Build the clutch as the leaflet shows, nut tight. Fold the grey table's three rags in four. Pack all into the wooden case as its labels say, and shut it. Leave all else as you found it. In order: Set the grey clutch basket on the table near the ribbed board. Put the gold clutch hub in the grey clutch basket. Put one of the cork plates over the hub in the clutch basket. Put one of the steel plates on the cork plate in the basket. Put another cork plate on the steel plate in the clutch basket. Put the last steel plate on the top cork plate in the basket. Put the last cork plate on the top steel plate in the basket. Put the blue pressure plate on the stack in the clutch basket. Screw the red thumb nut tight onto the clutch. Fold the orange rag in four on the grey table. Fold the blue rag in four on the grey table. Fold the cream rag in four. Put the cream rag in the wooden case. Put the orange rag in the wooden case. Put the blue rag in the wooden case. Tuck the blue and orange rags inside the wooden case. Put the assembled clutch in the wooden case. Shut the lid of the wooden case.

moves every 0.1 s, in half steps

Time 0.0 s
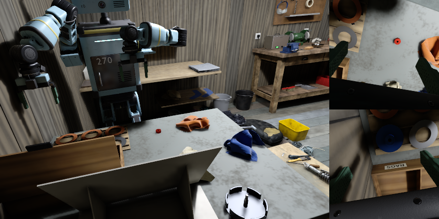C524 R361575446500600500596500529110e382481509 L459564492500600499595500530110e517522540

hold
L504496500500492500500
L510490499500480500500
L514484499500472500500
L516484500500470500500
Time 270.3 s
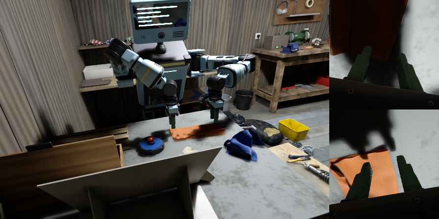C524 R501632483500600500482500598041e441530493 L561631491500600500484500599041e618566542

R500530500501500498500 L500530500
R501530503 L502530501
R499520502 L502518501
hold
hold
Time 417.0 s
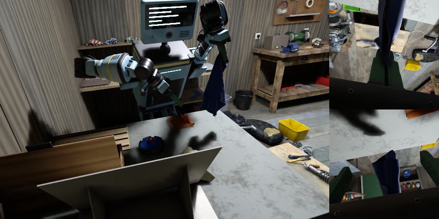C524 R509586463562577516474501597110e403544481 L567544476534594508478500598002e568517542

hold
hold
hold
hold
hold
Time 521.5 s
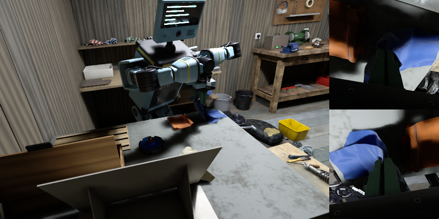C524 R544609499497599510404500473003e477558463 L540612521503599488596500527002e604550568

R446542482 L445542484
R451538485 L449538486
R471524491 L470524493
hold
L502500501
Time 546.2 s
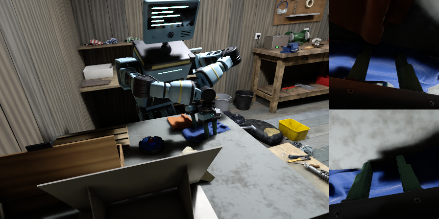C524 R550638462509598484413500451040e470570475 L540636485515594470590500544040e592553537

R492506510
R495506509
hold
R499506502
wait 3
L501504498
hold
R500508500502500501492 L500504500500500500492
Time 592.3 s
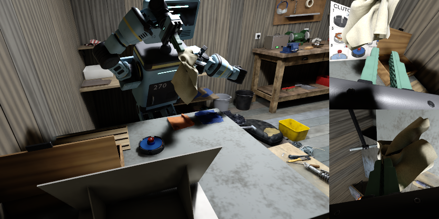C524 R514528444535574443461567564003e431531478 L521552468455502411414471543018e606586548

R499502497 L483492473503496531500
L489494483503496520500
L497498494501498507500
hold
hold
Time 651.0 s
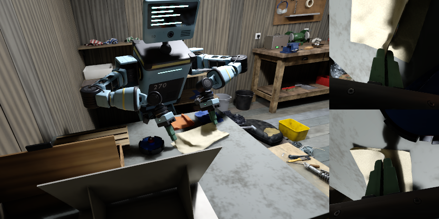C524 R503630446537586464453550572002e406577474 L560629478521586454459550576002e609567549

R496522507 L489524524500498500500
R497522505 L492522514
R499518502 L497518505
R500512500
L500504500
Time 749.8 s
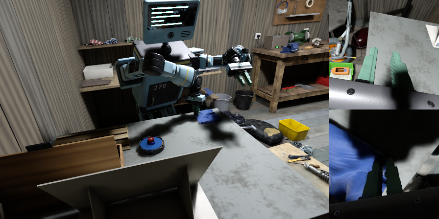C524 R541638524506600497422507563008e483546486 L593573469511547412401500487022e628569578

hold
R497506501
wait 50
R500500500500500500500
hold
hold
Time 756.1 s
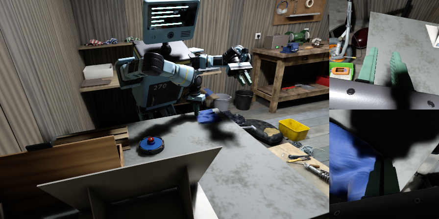C524 R541637524507600497423507563003e482546486 L593573469511547412401500487022e628569578

R504470497503496511500
R506458497503496511500
R507454495502496508500
R509452491500496504500
R512454491
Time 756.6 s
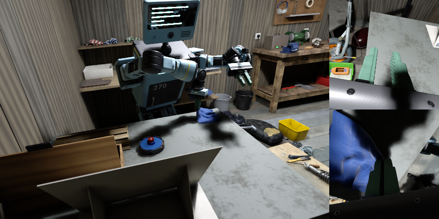C524 R543626523499600499420500560003e482543487 L593573469511547412401500487022e628569578

R512454491499498502500
R512454491498498504500
R513454489498498504500
R515452490
R512454491499498502500
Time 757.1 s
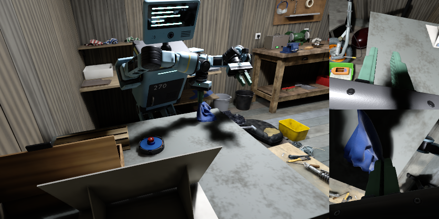C524 R546613520497600498419499559003e481538489 L593573469511547412401500487022e628569578

R512458491499496502500
R507474495
R504490497499500502500
R500500500
hold
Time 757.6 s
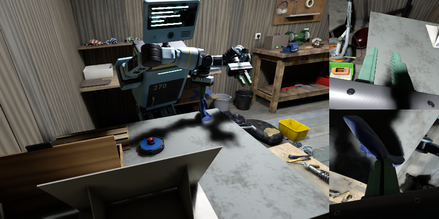C524 R548607519496600497418498558003e481536490 L593573469511547412401500487022e628569578

hold
hold
hold
hold
hold
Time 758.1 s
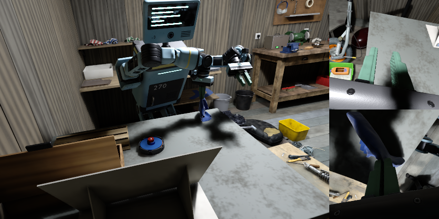C524 R548608519496600497418498558003e481536490 L593573469511547412401500487022e628569578

hold
hold
R500478491500498500500
R498456483498496499500
R496446477498494499500
R498446478497494501500
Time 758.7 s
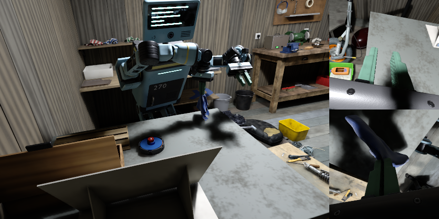C524 R547599515497600496417499555003e479533490 L593573469511547412401500487022e628569578

R498446478497494501500
R497448480498494499500
R497448480500494500500
R493450476497494501500
R472458469497488501500
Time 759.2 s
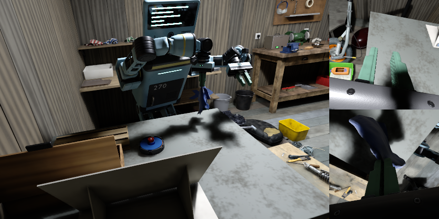C524 R546586510497600494414500551003e475528490 L593573469511547412401500487022e628569578

R448470462496482503500
R435476456496480503500
R435478456495480502500
R436478458495480502500
R434476457496478503500e432492483
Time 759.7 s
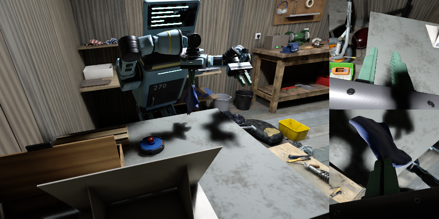C524 R529578498497599489406501533003e458526484 L593573469511547412401500487022e628569578

R434476457496478503500
R436478458495480504500
R433486459495480504500
R430492462496478503500
R429494463496478503500
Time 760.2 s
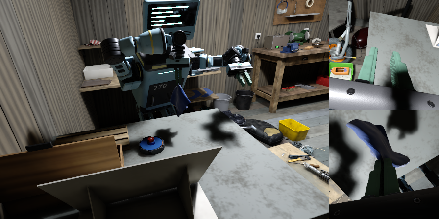C524 R510574487498599485401500513003e439527480 L593573469511547412401500487022e628569578

R429494463496480503500
R430494462496480503500
R429496463496478503500e424516502
R429496463496478503500e424516506
R427494462496478503500
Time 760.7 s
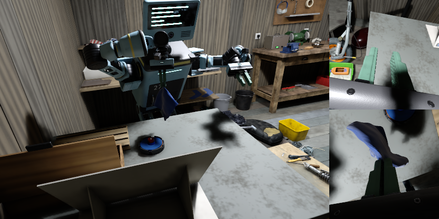C524 R491573477499598482400498493003e418532479 L593573469511547412401500487022e628569578

R429494463496480503500
R429494463496480503500
R430496462496478503500
R429496463496478503500
R429494463496478503500
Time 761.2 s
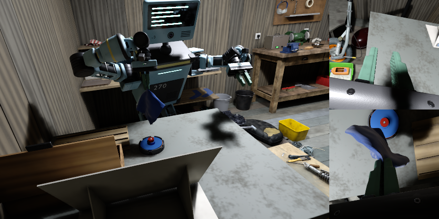C524 R474572468501598479403496476003e399540483 L593573469511547412401500487022e628569578

R429494463496480503500e438526526
R432498461496482503500e444524527
R435502460498482504500
R436504458497482505500
R436502458497482505500
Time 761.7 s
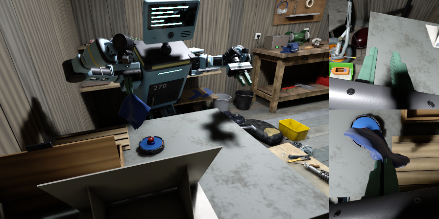C524 R454572457503597477410492457003e386548489 L593573469511547412401500487022e628569578

R435502460498484504500
R435504460498484504500
R435504460498482504500
R433504459497482505500
R435504460497484505500
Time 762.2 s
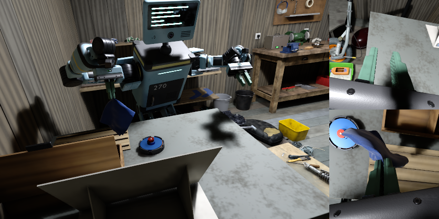C524 R436573446503597476418489444003e377555494 L593573469511547412401500487022e628569578

R436502458498484504500
R436502458500482504500
R440504463500484504500
R462502477498490504500
hold
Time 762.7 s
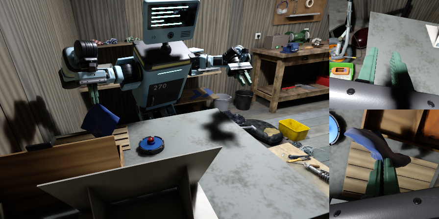C524 R422573437504597476426486434003e373559498 L593573469511547412401500487022e628569578

hold
hold
hold
hold
R500500500
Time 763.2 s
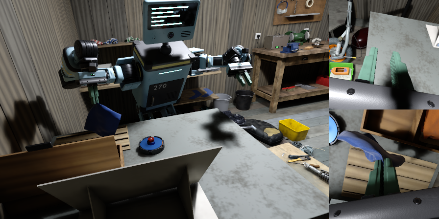C524 R422573437503597476426486434003e373559498 L593573469511547412401500487022e628569578

hold
hold
hold
hold
hold
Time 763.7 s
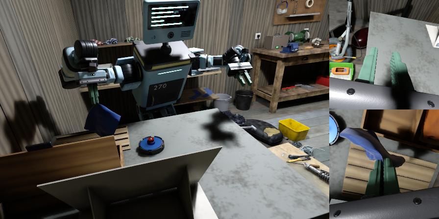C524 R422573437503597476426486434003e373559498 L593573469511547412401500487022e628569578

hold
hold
hold
hold
hold
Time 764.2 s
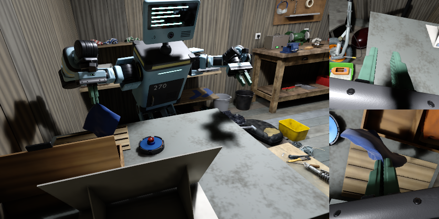C524 R422573437503597476426486434003e373559498 L593573469511547412401500487022e628569578

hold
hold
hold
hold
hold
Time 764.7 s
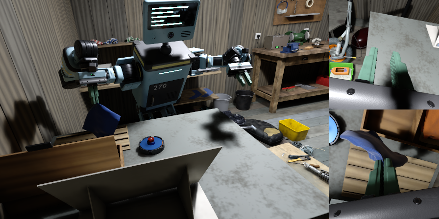C524 R422573437503597476426486434003e373559498 L593573469511547412401500487022e628569578

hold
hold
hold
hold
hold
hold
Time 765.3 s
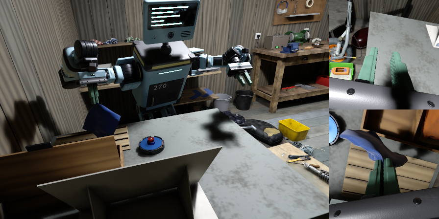C524 R422573437503597476426486434003e373559498 L593573469511547412401500487022e628569578

R487508502502500505500
R472514505503500511500
R464518508505498512500
R464518508505498512500
R466518509504500514500
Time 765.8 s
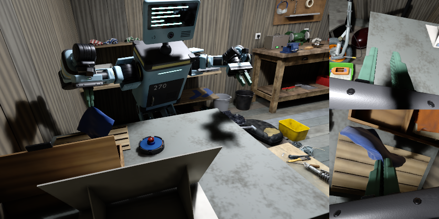C524 R415577439496598478428482433003e372560499 L593573469511547412401500487022e628569578

R467518507504500514500
R469524499507498513500
R471530491507496513500
R471532486505496512500
R471532486506496510500
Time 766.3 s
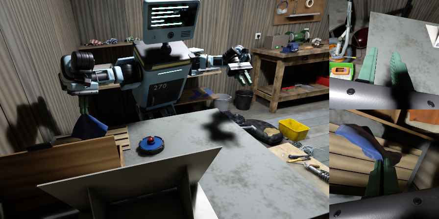C524 R406584438484597484432477431003e370562500 L593573469511547412401500487022e628569578

R471532486506496510500
R473530487506498510500e501498503
R484518491503498506500
hold
hold
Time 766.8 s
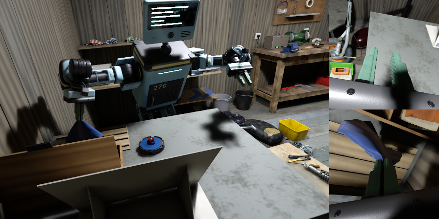C524 R402590436479597487434476428003e370563501 L593573469511547412401500487022e628569578

hold
hold
hold
hold
hold
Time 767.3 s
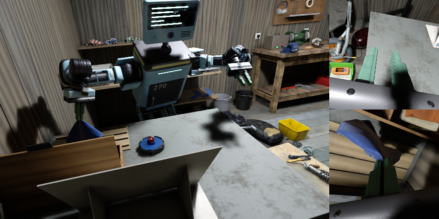C524 R402589436479597487434476428003e370563501 L593573469511547412401500487022e628569578

hold
hold
hold
hold
hold
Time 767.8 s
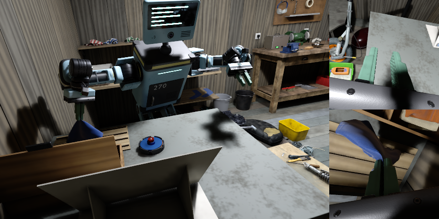C524 R402589436479597487434476428003e370563501 L593573469511547412401500487022e628569578

hold
hold
R499500497
R496506486500494504500
R492512473501488507500
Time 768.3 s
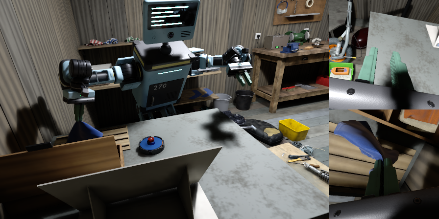C524 R401590435478597487436475427003e371563500 L593573469511547412401500487022e628569578

R489514466501486507500
R487512466499486506500
R489512466499484506500
R490514465499484506500
R490514465501484507500
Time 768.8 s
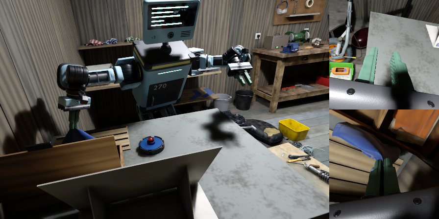C524 R398594424474595483449472419003e373562497 L593573469511547412401500487022e628569578

R489514466501486507500
R489514469496488507500
R489516471494492506500
R488516473495492504500
R489516474495492504500
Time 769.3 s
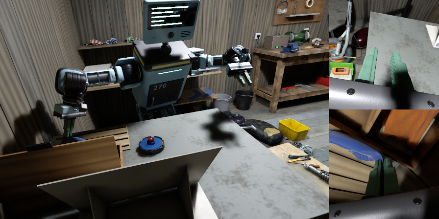C524 R395598416471593479459468415003e375562495 L593573469511547412401500487022e628569578

R489516474494492503500
R490516472494494503500
R489516471494494506500
R489516471494492506500
R489518474495492504500
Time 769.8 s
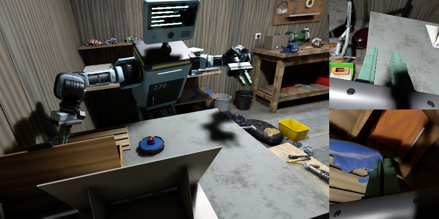C524 R392603409468591472466462414003e377563493 L593573469511547412401500487022e628569578

R487518474495494504500
R488516473494492503500
R491514475494492503500
R495508484
hold
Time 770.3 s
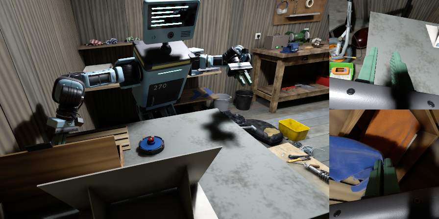C524 R389606403468589467471458414003e378564492 L593573469511547412401500487022e628569578

R500500500
hold
hold
hold
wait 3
R494506490499500502500
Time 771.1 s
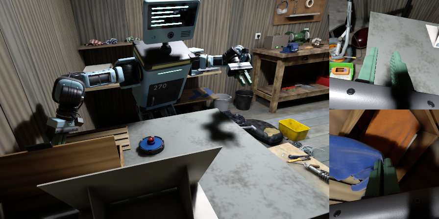C524 R389606403467589467471458414003e378564492 L593573469511547412401500487022e628569578

R490510481496498503500
R489512478495498504500
R487512477495498504500
R487512477494498503500
R486512479
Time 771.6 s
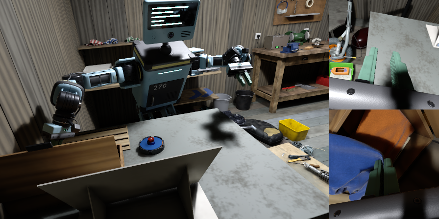C524 R386609398465587464473454415003e380565490 L593573469511547412401500487022e628569578

R489512478496498503500
R489512478496496503500
R489510478495496502500e507496495 Le500500500
R487508477495498502500
R487504477495498502500
